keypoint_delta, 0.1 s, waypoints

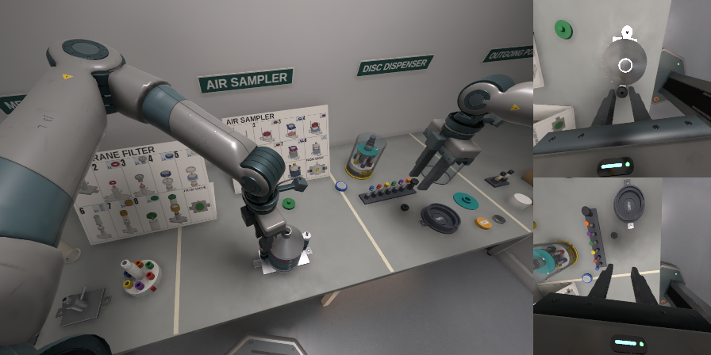R 453 460 425, -1 100 0, -2 0 -100, 42. L -9 525 265, 1 100 0, 45 -1 -89, 31. Base. Camera 676, 0 73 69, 100 0 0

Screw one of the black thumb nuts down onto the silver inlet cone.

R499500500501499500501500500 L500500499526501537472501466 B500500500
